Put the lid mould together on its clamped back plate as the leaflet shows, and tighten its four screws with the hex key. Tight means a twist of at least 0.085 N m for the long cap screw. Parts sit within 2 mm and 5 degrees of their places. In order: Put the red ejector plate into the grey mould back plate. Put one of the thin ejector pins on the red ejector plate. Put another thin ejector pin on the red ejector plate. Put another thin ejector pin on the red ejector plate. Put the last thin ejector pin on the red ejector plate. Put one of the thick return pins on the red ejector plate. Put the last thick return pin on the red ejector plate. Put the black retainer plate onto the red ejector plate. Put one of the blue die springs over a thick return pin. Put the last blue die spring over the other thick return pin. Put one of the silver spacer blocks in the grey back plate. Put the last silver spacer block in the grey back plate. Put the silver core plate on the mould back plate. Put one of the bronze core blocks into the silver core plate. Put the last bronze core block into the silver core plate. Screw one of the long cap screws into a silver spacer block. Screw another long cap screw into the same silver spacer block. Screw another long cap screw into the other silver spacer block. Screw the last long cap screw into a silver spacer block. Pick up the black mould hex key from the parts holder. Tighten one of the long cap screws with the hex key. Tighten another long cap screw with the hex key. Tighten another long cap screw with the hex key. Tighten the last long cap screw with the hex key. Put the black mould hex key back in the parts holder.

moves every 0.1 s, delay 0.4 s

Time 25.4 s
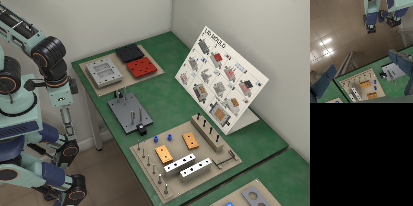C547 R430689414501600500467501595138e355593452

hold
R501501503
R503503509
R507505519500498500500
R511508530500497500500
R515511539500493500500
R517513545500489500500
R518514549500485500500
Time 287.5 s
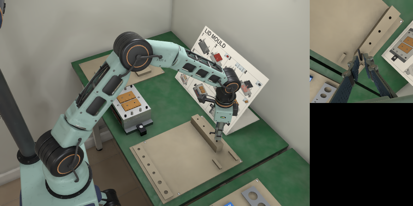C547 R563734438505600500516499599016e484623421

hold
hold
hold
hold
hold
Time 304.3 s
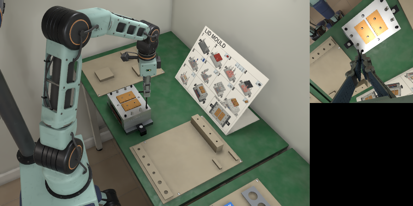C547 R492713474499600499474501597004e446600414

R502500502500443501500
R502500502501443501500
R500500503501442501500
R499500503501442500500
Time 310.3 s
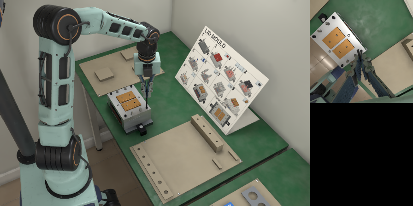C547 R492714474499600501599501513004e438601420

R500500500501443501500
R500500499500443500500
R501500499500442500500
R501500499500444501500
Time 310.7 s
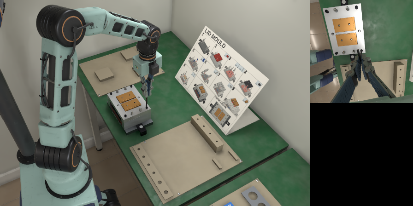C547 R492713474499600500571501570004e442601417

R501500500500443501500
R502500500501442501500
R502500500501442501500
R502500501500442501500
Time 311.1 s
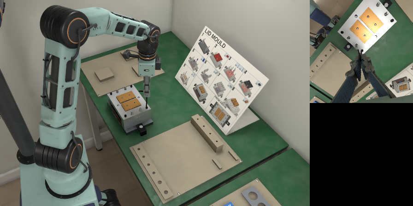C547 R492713474499600499492501600004e444600416

R502500502500442500500
R501500503501442500500e504501498
R501500503501443501500
R500500503500443501500
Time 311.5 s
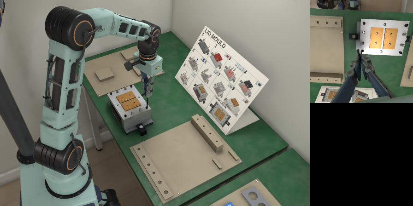C547 R493713474499600499419500559004e448600414

R500500503500443500500
R498500503501443500500
R497500503501443501500
R497500502500443501500
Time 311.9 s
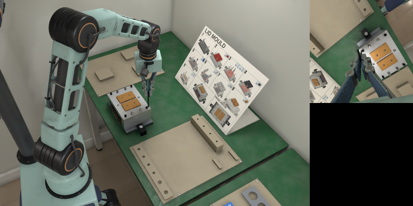C547 R494713475501600499403500476004e451600412

R496500502500442501500
R495500500501442501500
R496501499501446501500e502499495
R498500499501459500500
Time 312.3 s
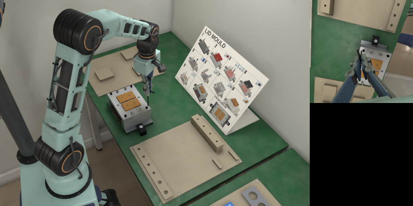C547 R493713477501600500456501410004e454600410

R498500500500475500500
R499500499500487500500
hold
hold
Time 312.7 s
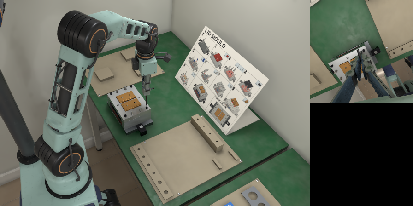C547 R491713477500600501539501408004e456600408

R502500496499499500500
R504500493499498500500
R503500494
R501501498
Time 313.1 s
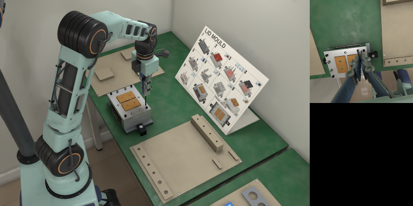C547 R491713477500600501560501420004e456600407

R500504500
R500506501
R500504500500505500500
R500501500500514500500
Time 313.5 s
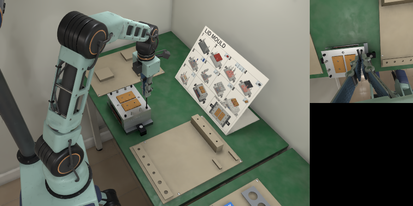C547 R492713474500600500562500421004e456600407

R500501500500532500500
R500501500499549500500
R499501500499556499500
R499501500499558499500
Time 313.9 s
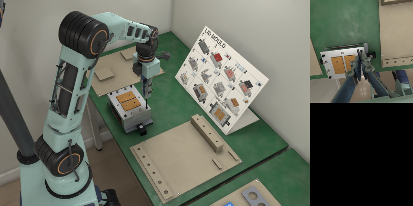C547 R492714475500600500559500420004e457600407

R500501500499558499500
R500501500499557500500
R500501500499557499500
R500501500499559499500
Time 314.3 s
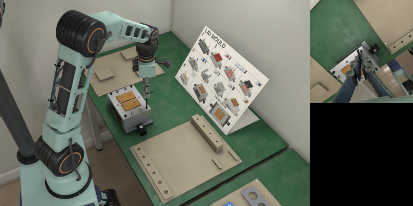C547 R492714475500600500500500400004e455600409

R501501500499557500500
R501501499499558500500e492501509
R501501499499558499500
R500501499499557499500
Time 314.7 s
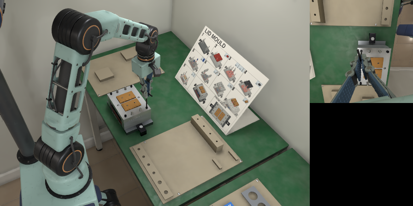C547 R492714475501600500423500436004e452600411

R500501499499558500500
R500501499499557500500
R500501499499558500500
R500501499499558500500
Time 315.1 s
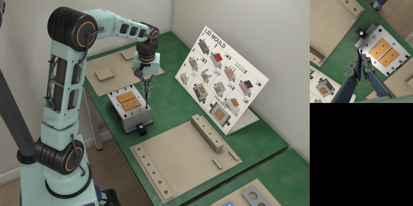C547 R492714475500600499402500518004e449600414

R500501500499558500500
R500501500499557500500
R500501500499558500500
R499501500499557499500e489502507
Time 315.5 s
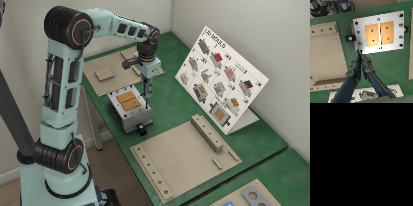C547 R492715475499600500451500587004e446601415

R499501500499557499500
R499501500500558499500
R500501500500557500500
R500501500500554500500
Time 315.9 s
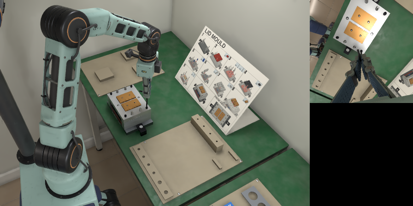C547 R492715475499600500535501594004e443601418

R500501501500533499500
R500501501500512499500
hold
hold
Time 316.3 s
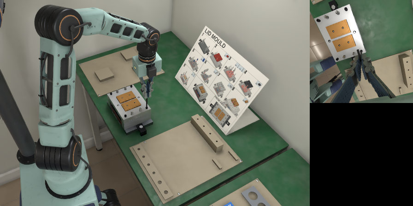C547 R492715474499600501594501533004e439602420

R500500500500495500500
R500500500500491500500
R501497500500492500500
R501495501500493500500
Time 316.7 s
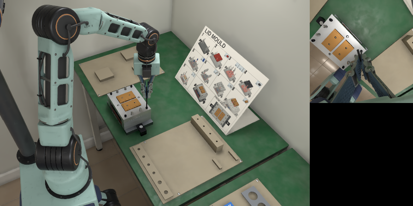C547 R492715474500600501600500504004e437602421

R500494501500482500500
R500496500500466501500
R500499500500454501500e506499496
R500500500501446501500
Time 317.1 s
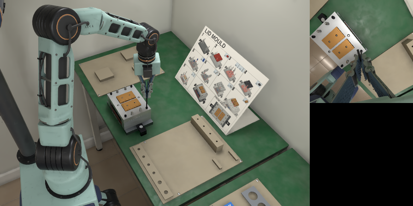C547 R492714474500600501599500512004e438602420

R499500500501443501500
R500500499500443501500
R501500499500443501500
R501500499501443501500
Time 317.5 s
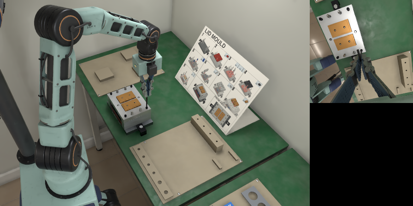C547 R492713474499600500583501555004e440601419

R501500499501443501500
R501500500501443500500e504499497
R502500500500442500500
R502500500500443500500
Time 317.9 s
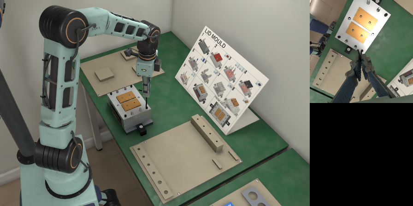C547 R492713474499600499512501599004e444601416

R503500501500442501500
R502500502500443501500
R501500503501443501500
R501500503501443501500
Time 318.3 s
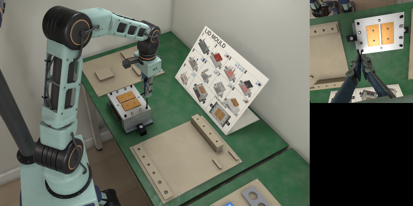C547 R493713474499600499432501574004e446600414

R500500503501442500500
R499500503500443500500
R498500504500442500500e504501499
R498500504500442501500e504500498
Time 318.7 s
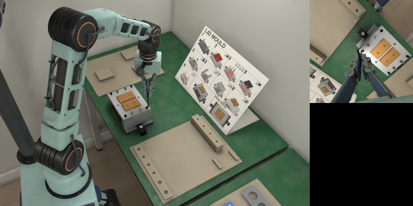C547 R494713475500600499400500496004e450600413

R497500502500442501500e505500496
R496500500501443501500
R495500500501444501500
R496500499501445500500
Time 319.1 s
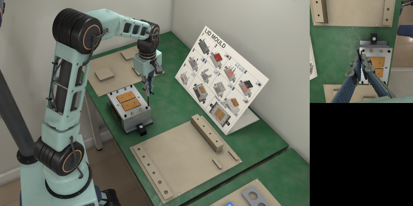C547 R493713476501600499439500421004e453601411

R497500499500458500500
R498500499500473501500
R499500500500487501500
hold
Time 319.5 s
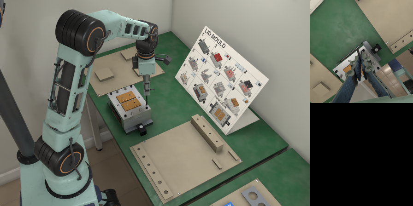C547 R492713477501600500521500402004e455600409

hold
R503500496
R505500493
R503501494
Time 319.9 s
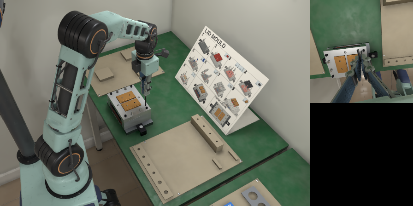C547 R491713477500600501562500421004e457600408

R501502498
R500504500
R500505501500501500500
R500504500500506500500
